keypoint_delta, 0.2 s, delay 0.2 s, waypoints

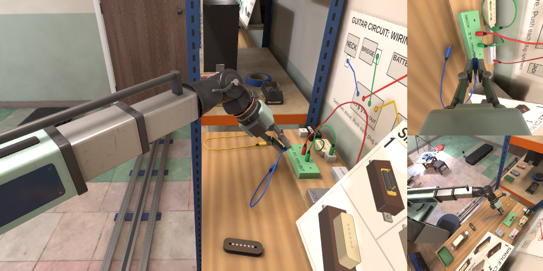R 200 412 615, 69 72 2, 71 -69 -14, 11. Base. Camera 510, -1 53 85, 100 1 0

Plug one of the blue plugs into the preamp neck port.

R522498551531472477501496519 B500500500
